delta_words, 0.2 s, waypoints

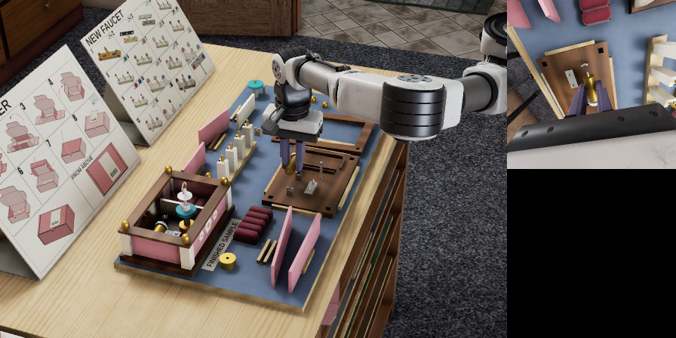R 56 974 1412, 0 100 0, -94 0 34, 17. Base. Camera 1060, -1 57 82, 100 2 0

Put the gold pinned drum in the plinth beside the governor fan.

R right 2 down 9 near 10 tipaway 0 close 2 B500500500
